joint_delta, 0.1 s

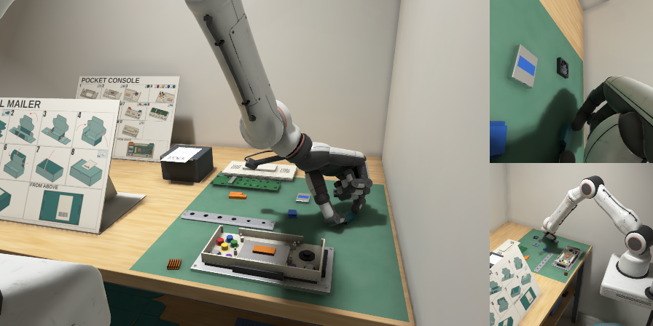R joints 20 55 92 95 -42 -81, 639 -381 808, -29 -47 -83, 82 -58 3, 21, tips 24 38 155, 24 96 156, 9 64 90, -14 60 80, -31 59 72. Torso joints 595. Base. Camera -42 -303 1199, 91 21 -36, 21 -98 -4

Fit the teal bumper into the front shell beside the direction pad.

R477520458649416484485t501506498i501495499m500500500r500500500l501500500 B500500500
